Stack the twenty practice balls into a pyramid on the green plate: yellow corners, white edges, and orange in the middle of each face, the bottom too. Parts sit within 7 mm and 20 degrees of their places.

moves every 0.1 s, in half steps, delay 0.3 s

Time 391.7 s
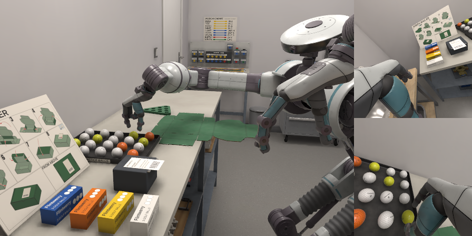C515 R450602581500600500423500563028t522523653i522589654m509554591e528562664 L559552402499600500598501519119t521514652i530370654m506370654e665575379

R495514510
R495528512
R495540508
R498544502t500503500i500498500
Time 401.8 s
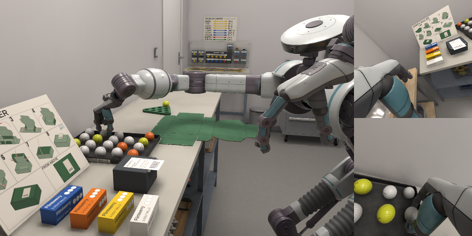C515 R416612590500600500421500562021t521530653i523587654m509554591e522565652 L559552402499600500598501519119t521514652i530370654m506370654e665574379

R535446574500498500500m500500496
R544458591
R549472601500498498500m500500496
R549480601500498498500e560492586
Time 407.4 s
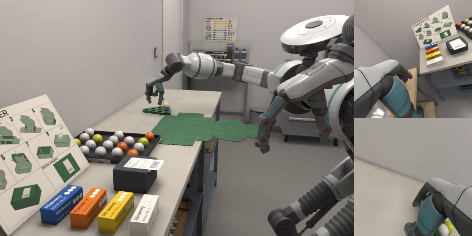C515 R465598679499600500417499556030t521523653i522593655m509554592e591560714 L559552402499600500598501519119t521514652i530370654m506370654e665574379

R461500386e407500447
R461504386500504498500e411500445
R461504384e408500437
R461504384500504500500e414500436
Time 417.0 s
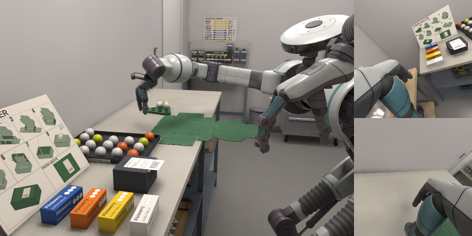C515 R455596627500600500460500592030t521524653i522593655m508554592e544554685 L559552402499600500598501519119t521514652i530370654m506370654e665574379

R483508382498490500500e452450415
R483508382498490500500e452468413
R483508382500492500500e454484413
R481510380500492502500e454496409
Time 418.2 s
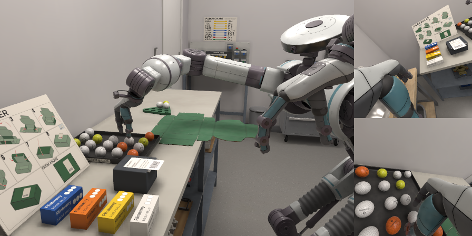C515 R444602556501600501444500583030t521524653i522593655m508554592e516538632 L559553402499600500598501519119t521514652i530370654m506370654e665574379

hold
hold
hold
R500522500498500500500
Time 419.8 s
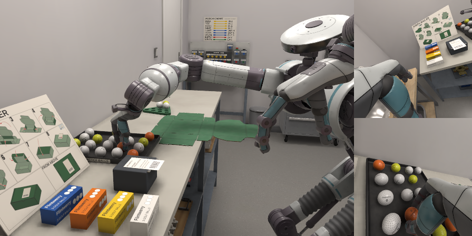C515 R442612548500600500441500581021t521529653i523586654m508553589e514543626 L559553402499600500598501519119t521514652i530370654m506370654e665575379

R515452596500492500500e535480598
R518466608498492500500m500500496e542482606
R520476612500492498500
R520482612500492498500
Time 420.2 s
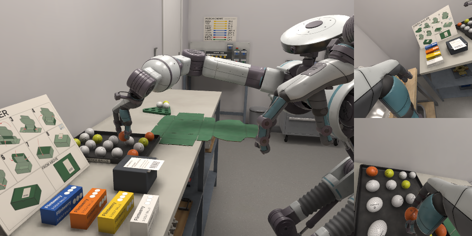C515 R444601556499600500439500579021t522529653i522586654m509554584e517537634 L560553401499600500598501519119t521514652i530370654m506370654e665575379

R518486612500490500500m500501498e555502602
R517490614500490500500e561506602
R519492614500492498500e563508596
R519494614500492498500e566510591
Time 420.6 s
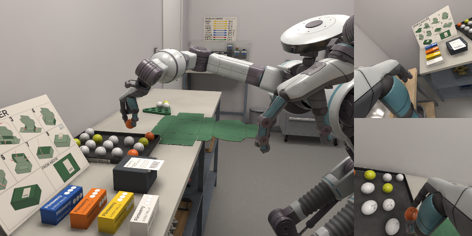C515 R448595578500600500434500575021t522529653i522586654m509554580e526536656 L559552402499600500598501519119t521514652i530370654m506370654e665575379

R517496614500492500500e570516589
R518498612500492500500e572522585
R518498612500492500500e575520579
R517500614500492500500e579520576
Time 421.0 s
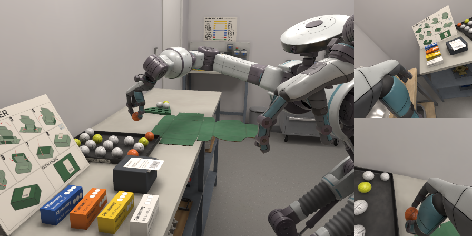C515 R451593601500600499429500571021t522529653i522586654m509555579e539537675 L559552402499600500598501519119t521514652i530370654m506370654e665575379

R519500614500490500500
R519504614500490500500
R517504614500492500500
R517506614500492500500e579528554
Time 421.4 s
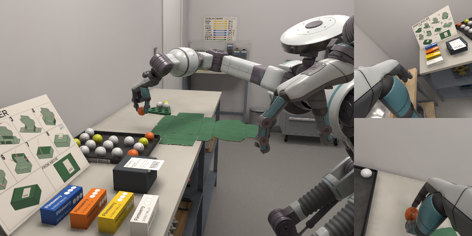C515 R455593624500600499425500566021t522529653i522586654m509555579e554541692 L559553402499600500598501519119t521514652i530370654m506370654e665575379

R518504612500492500500e580528550
R520504612500492502500e580526544
R519508614500492500500
R517506614500490500500
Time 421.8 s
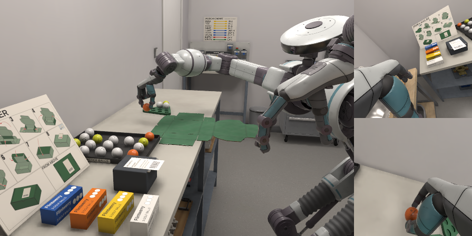C515 R459594647500600499421501561021t522529653i522586654m509555579e570548704 L559552402499600500598501519119t521514652i530370654m506370654e665575379

R517508614500490500500
R520510612502492502500
R519510614502492502500
R518510612500492500500
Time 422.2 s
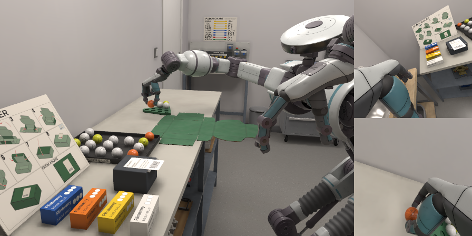C515 R463595670500600499417501556021t522529653i522586654m509555579e585553712 L560552402499600500598501519119t521514652i530370654m506370654e665575379

R518512612500492500500
R518512608500492502500
R517514600500492502500
R512510582500492502500
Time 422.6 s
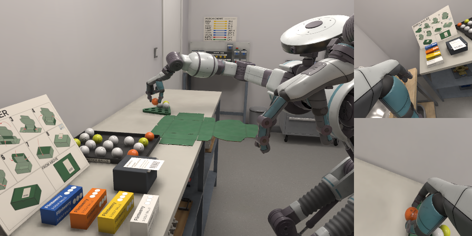C515 R467597693500600500414500551021t522529653i522586654m509555579e598559717 L560552402499600500598501519119t521514652i530370654m506370654e665575379

R510512559502492500500
R505508533
hold
hold
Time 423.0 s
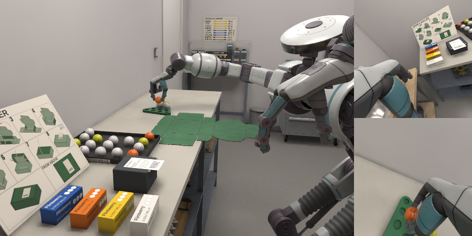C515 R470600713500600499411500546021t522529653i522586654m509555579e607562719 L560552402499600500598501519119t521514652i530370654m506370654e665575379

hold
hold
R502520496
R503538494t500507499i501493499m500501500
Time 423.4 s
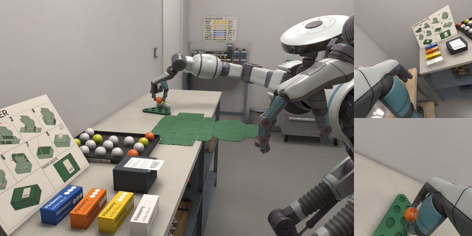C515 R471601717500600500410500544021t522529653i522586654m509555579e608562719 L559552402499600500598501519119t521514652i530370654m506370654e665575379

R502546496t500502500i500498500e506512501 Le502500500
R502538500t500499500i500501500m500499500
R502526502m500499500
R502520502t500499500
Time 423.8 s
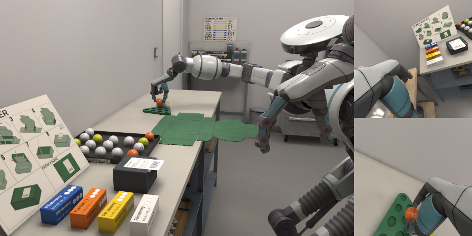C515 R471605716500600500410500544021t522529653i522587654m509555579e609563719 L559552402499600500598501519119t521514652i530370654m506370654e665575379

Rt500499500i500501500m500500501
Rt500496500i499503500
Ri499504500
R502498500
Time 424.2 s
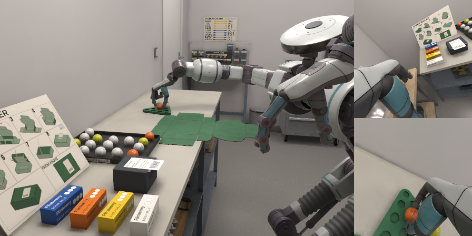C515 R471611717500600500410500544023t521528653i522588654m509554579e610564719 L559552402499600500598501519119t521514652i530370654m506370654e666574379

R500486500m500500506
R498472496t500499500m500500507
R491458471500502500500m500500508
R485452442m500500507
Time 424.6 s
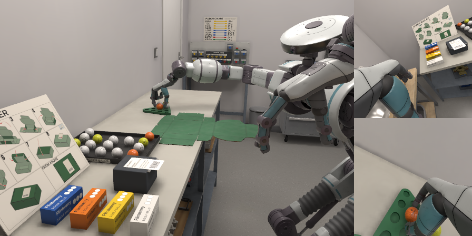C515 R471611717500600500410500544028t521525653i522592655m509554580e610564719 L559552402499600500598501519119t521514652i530370654m506370654e666574379

R476458411500502498500t500499500m500500505
R472470395500504498500
R467480384m500500502
R469486387500504500500
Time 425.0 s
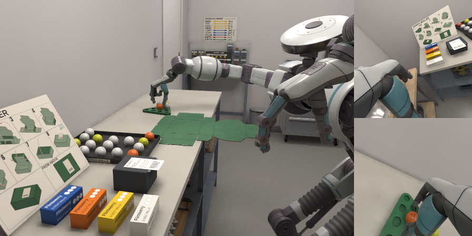C515 R470604711499600500411500545029t521524653i522593655m509554589e607563719 L560552402499600500598501519119t521514652i530370654m506370654e666574379

R469488387e436472480
R469490385498504500500e432466476 Le502500500
R469492385e428464471
R469496387500504498500
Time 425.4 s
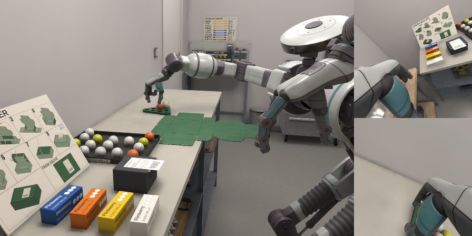C515 R464599690500600500412500547030t521523653i522593655m509554592e596559716 L559553402499600500598501519119t521514652i530370654m506370654e666574379

R469496387
R469498387500504500500
R469500385e424470455
R469500385500504500500e421470448
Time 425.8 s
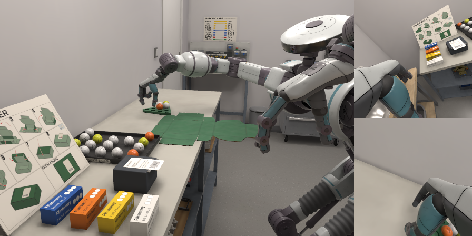C515 R457597666500600500413500549030t521523653i522593655m509554593e582552710 L559552402499600500598501519119t521514652i530370654m506370654e666574379

R469498385e419470442
R469502385500504500500e419476438
R469502387e422478434
R469504387500504500500e424480431
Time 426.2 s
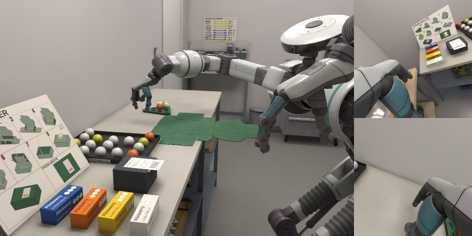C515 R451597643500600500414500551030t521523653i522593655m509554593e566546701 L559552402499600500598501519119t521514652i530370654m506370654e666574379

R469504387e425482425
R469506385500504500500e429480421
R469506385e430484415
R469508387500504500500e436488416
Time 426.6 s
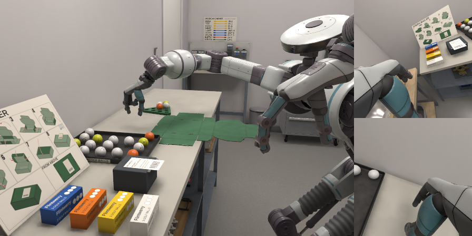C515 R444597620500600500416500553030t521523653i522593655m509554593e550542688 L559552402499600500598501519119t521514652i530370654m506370654e666574379

R469508387e438492412
R471510387500504502500e441494406
R470514391e445498404
R471516399500504500500e452502409
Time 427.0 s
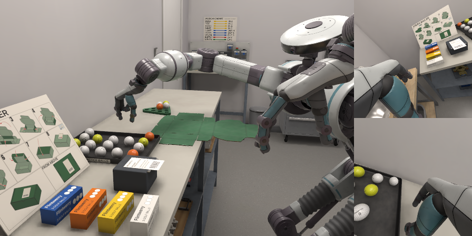C515 R438599597500600500417501556030t521523653i522593655m509554593e535539671 L559552401499600500598501519119t521514652i530370654m506370654e666574379

R477516420
R485516442500502500500
R493512471500502502500
hold
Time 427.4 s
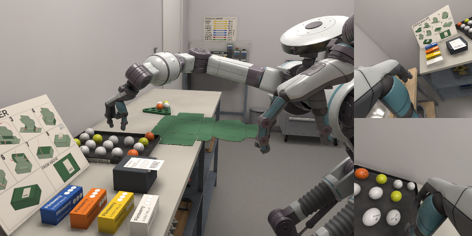C515 R432601575500600500418500558030t521523653i522593655m509554593e524538652 L559553401499600500598501519119t521514652i530370654m506370654e666574379

hold
hold
hold
R500526500
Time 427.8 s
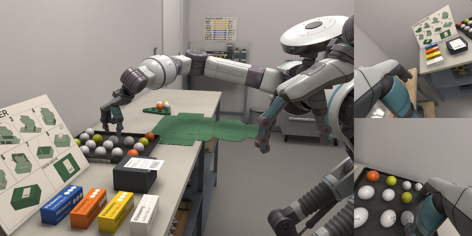C515 R430604567500600500419500559030t521523653i522593655m509554593e520539645 L559553401499600500598501519119t521514652i530370654m506370654e666574379

R500550500t500501500i500499500
R500554502t500505500i500495500e498518502
R500532502t500508500i501492500
Rt500510500i501489500
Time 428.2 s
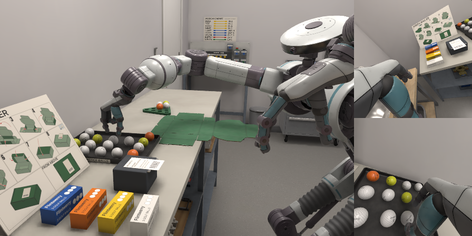C515 R430604567500600500419500559030t521523653i522593655m509554593e520540645 L560552401499600500598501519119t521514652i530370654m506370654e666574379

R502504498t500501500i500498500
Rt501504499i501495499m500500497
R500500500t501508498i501491497m500499496
R500488500i501491498
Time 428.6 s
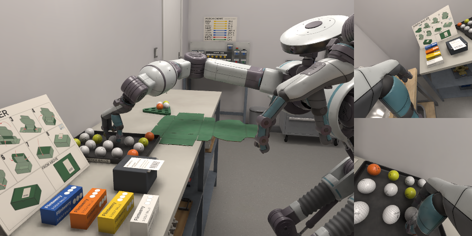C515 R430612568500600500419500559021t521529653i522587655m509554593e520543645 L559552402499600500598501519119t521514652i530370654m506370654e666574379

R502470504t501510498i501490498m500500496
R506452527500502500500m500500496
R511442555500506500500m500500496
R516448588500512500500m500500496e534476563
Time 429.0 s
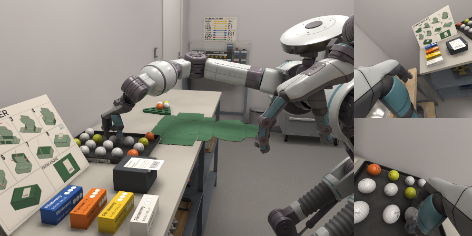C515 R430612568500600500419500559021t521529653i522586654m509553589e520542645 L559553402499600500598501519119t521514652i530370654m506370654e666574379

R520460606500516500500e539482572
R521474617500518500500m500500496e543492576
R523484617500518498500e545496575
R523488619500516498500m500501497e547498573
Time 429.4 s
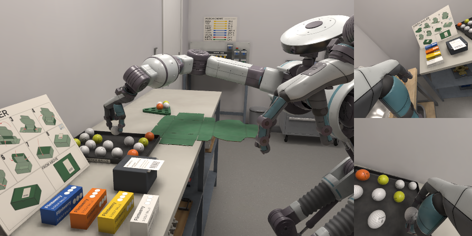C515 R432602577500600500421500562020t521529653i522586654m509553584e524539652 L559553401499600500598501519119t521514652i530370654m506370654e666574379

R523486619500516498500e550500571
R523492619500516498500e550510569
R523492619500518500500m500502499e550512565
R523496619502518500500e550512561
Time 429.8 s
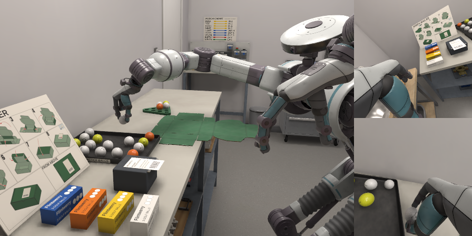C515 R436597601499600499429500571020t521529653i522586654m509554580e533537668 L559553402499600500598501519119t521514652i530370654m506370654e666574379

R523498619502518500500e555508559
R523500619500516498500e553512555
R523500619500516498500e553518553
R521498618500516500500e550516547
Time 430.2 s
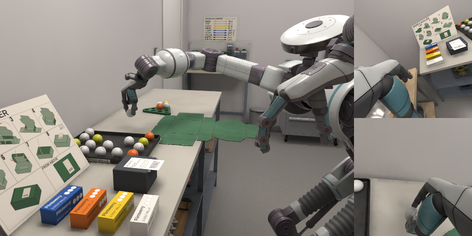C515 R441596625499600499439500579022t521529653i522586654m509556579e544540682 L559552402499600500598501519119t521514652i530370654m506370654e666574379

R523502619502518500500e552516545
R523502619502518500500e550514541
R523504619502518500500e551514539
R523504619500516500500
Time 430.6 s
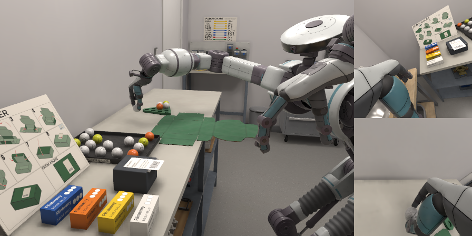C515 R446596649500600499448501585022t521529653i522586654m509556578e555542693 L559552402499600500598501519119t521514652i530370654m506370654e666574379

R523506619500516500500
R523508619500516500500
R521506618502518500500
R523508619502518498500e540510522
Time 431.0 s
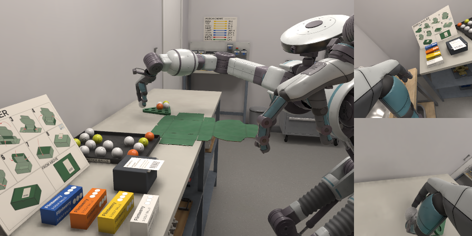C515 R451596673500600499459500591022t521529653i522586654m509556578e565546701 L559552401499600500598501519119t521514652i530370654m506370654e666574379

R523510617502518500500e536506519
R522510613500516500500
R520510604500516500500
R516510584502516500500
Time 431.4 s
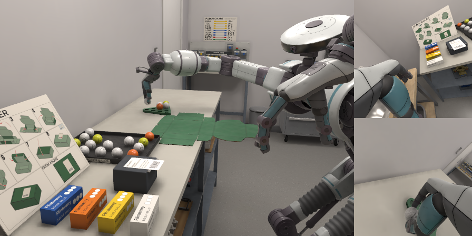C515 R455598697500600499470501595022t521529653i522586654m509556578e574550707 L559553402499600500598501519119t521514652i530370654m506370654e666574379

R512510561502514500500
R507508533
hold
hold
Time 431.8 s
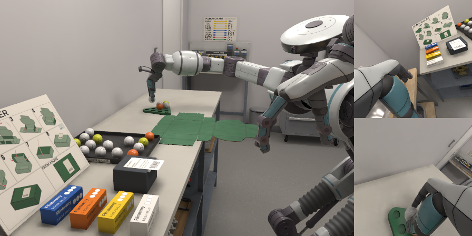C515 R460600718500600499481501598022t521529653i522586654m509556578e579552709 L559552402499600500598501519119t521514652i530370654m506370654e666574379

hold
R498518500502502500500
R496536500t501507499i501492499
R498546500502502500500t500502500i500497500
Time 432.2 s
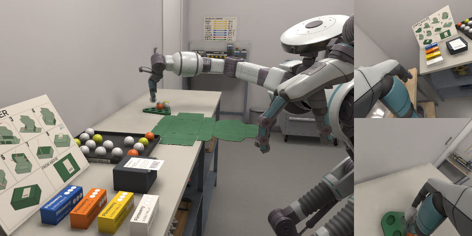C515 R461601722500600499484501599022t521529653i522586654m509556578e580552710 L559552402499600500598501519119t521514652i530370654m506370654e666574379

R500540500t500499500i500501500
R504528500
R504516500t500499500i500501500
R502506498i500501500
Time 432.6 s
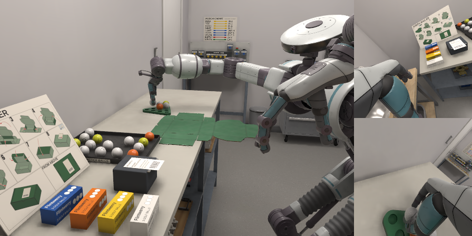C515 R460607722500600500485500599022t521529653i522587655m509556578e579553710 L559553402499600500598501519119t521514652i530370654m506370654e666574379

Rt500497500i499503500
R500502500t500497500i499503500
R500498500i500503500m500500501
R500486500t500498500i500502500m500499506
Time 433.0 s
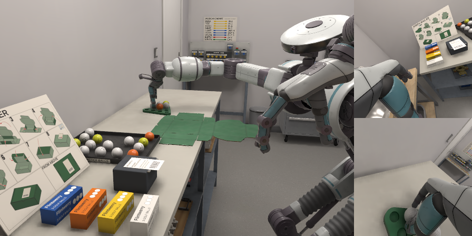C515 R461611722500600501485499599024t521527653i522588655m509556578e580554710 L560552402499600500598501519119t521514652i530370654m506370654e666574379

R499472494m500500507
R495460471500496500500i500501500m500500507e496486496
R489454443500492500500t500499500m500500507e487478491
R482458414500488500500m500499506
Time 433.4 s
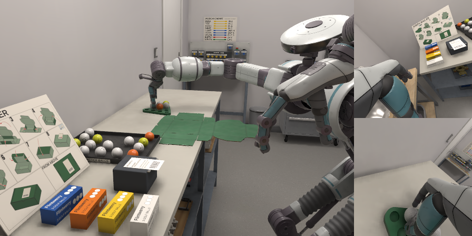C515 R461610722500600501485499599029t521525653i522592655m509556580e580554710 L559552402499600500598501519119t521514652i530370654m506370654e666574379

R480468398500484500500m500499505
R478478389500482498500m500500502
R478484389500482498500m500500502
R478488387500484500500e460484476
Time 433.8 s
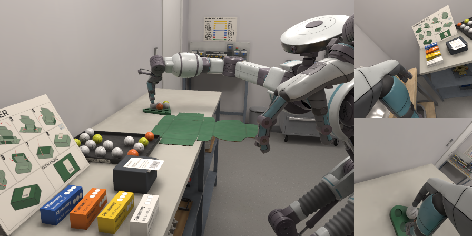C515 R459602712499600501481499598030t521524653i522593655m509555590e578551709 L560553402499600500598501519119t521514652i530370654m506370654e666574379

R478488387498484500500e460476474
R478490387498482500500
R476492387498482500500
R478496387500482498500
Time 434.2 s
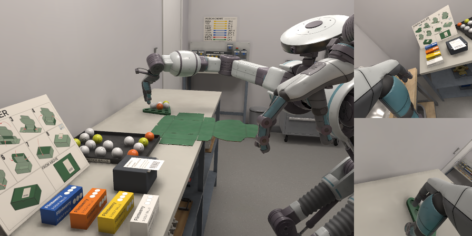C515 R454598690500600501469499595030t521524653i522593655m509555593e571549705 L559552402499600500598501519119t521514652i530370654m506370654e666574379

R476494387500484500500e453480463
R478496387500484500500e453480461
R478498387498482500500e450482457
R478498387498482500500e450484455
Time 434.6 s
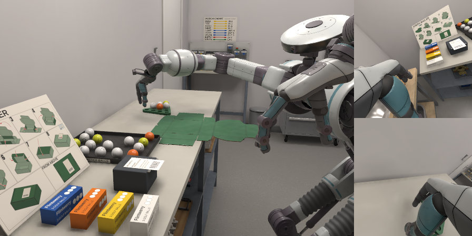C515 R450596667500600501457499590030t521524653i522593655m509555593e562545699 L560552402499600500598501519119t521514652i530370654m506370654e666574379

R476498387498482500500e448484451
R478502387500482500500e449490449
R476500387500482500500e449486445
R478502387500482500500e449490443
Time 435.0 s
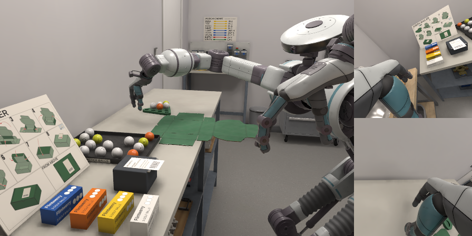C515 R445595644500600501447499585030t521524653i522593655m509555593e552541690 L559552402499600500598501519119t521514652i530370654m506370654e666574379

R478500387498484500500e451490441
R478506387498484500500e453490439
R476506387498482500500
R476504387500482500500
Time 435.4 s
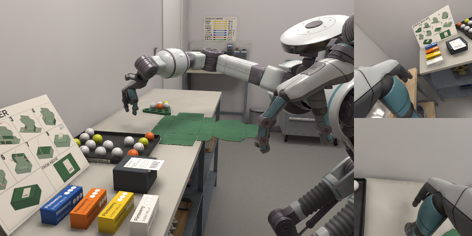C515 R440595621500600501437499578030t521524653i522593655m509555593e542539679 L559552402499600500598501519119t521514652i530370654m506370654e666574379

R478506387500482500500e456498432
R478508387500482502500e459492428
R478510387498482502500
R478512387498484502500
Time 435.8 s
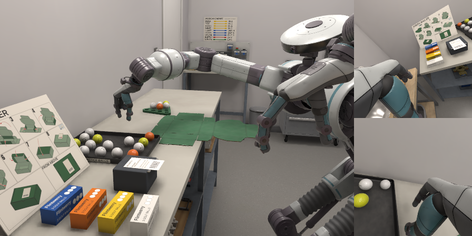C515 R436597599500600501428500569030t521524653i522593655m509555593e532537666 L559552402499600500598501519119t521514652i530370654m506370654e666574379

R478514389500484500500e463508422
R478518393500482500500e467504423
R481520404500482502500e472506431
R485524424498484502500e481512450
